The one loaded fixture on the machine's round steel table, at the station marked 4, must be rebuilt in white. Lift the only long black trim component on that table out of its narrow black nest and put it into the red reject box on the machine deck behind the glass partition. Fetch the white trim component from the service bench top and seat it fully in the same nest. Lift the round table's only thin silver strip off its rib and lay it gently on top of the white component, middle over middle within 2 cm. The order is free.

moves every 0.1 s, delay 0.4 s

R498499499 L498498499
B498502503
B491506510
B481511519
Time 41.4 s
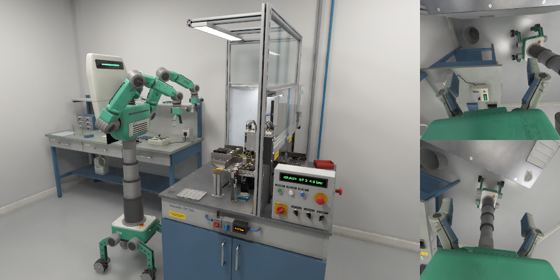C513 R439589751500600500471500404116e377504699 L465580870500600500471500404116e402495819

B472517529
B463522538
B455526546
B449529552
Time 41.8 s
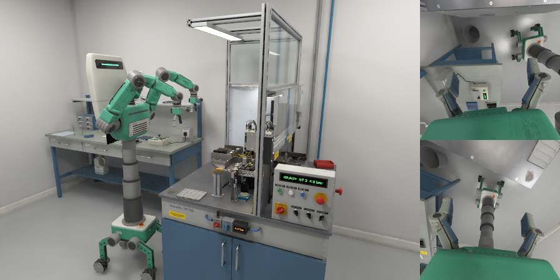C513 R437590755499600501474500404116e376504704 L460580875499600501474500404116e398495824

B444532558
B440533561
B438533563
B439533563
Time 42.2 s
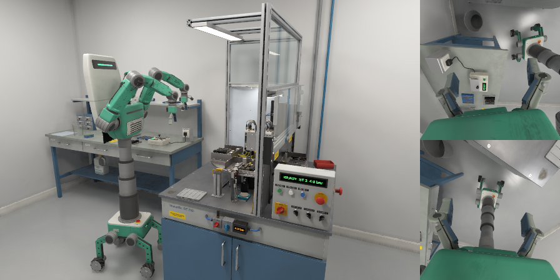C513 R422589783500600500486500401116e369504724 L430580905500600500486500401116e376495846

R499498495 B440533562
B443532559
B448529554
B454526547
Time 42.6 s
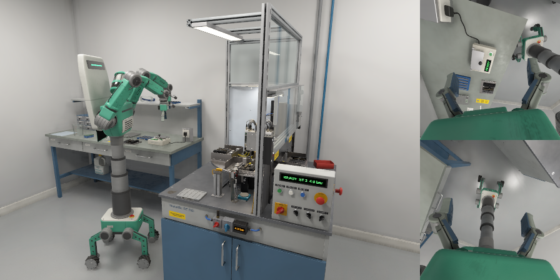C513 R397589818500600499504499400116e355504749 L383580940500600499504499400116e340495871

B462522540
B470518531
B480512522
B490507511
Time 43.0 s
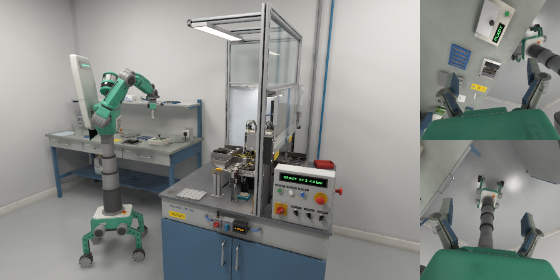C513 R369589844500600499520499402116e340504769 L337580962500600500520499402116e305495886

B496504506
B495510510
B491519520
B486530530
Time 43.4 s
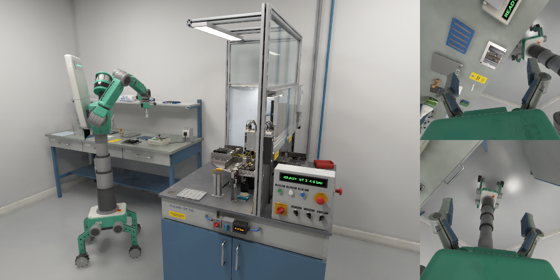C513 R356589854500600499526499404116e333504776 L316580969501600500526500404116e290495891

B480539540
B475548548
B472553555
B469557561
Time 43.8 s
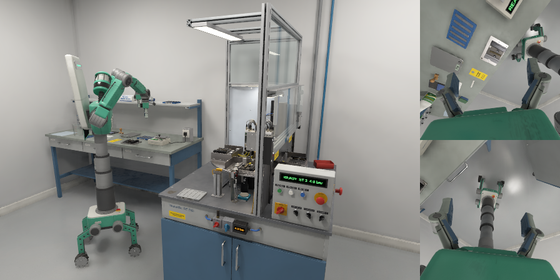C513 R351589861499600501531501405116e329504787 L305579973499600501531501405116e280495899

B466558564
B465560566
B465560566
B467558564
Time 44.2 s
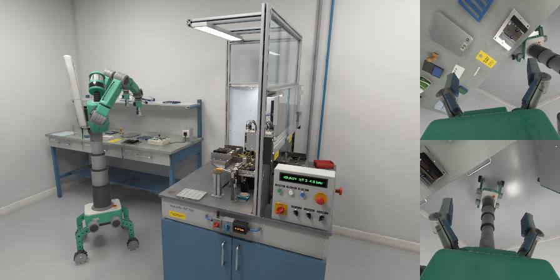C513 R324590894500600499546500411116e314505815 L260581998500600500546500411116e249495920

B469555560
B472551555
B476545548
B480537539
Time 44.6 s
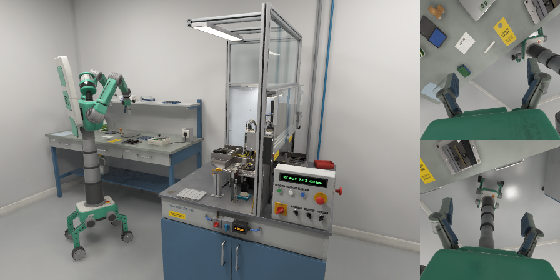C513 R286589923500600499561499421116e293504842 L204580999500600500561500421116e209495932

B485528530
B490519520
hold
hold
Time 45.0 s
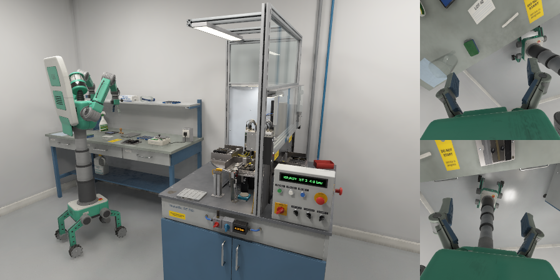C513 R255589940500600499572499430116e274504860 L161580999501600500572499431116e178495937

hold
hold
hold
hold
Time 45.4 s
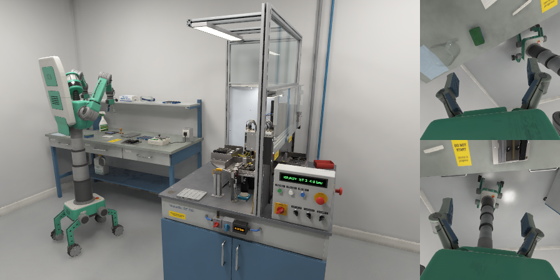C513 R247589943500600500574499433116e269504864 L150580999500600500574500433116e171495937

hold
hold
hold
hold
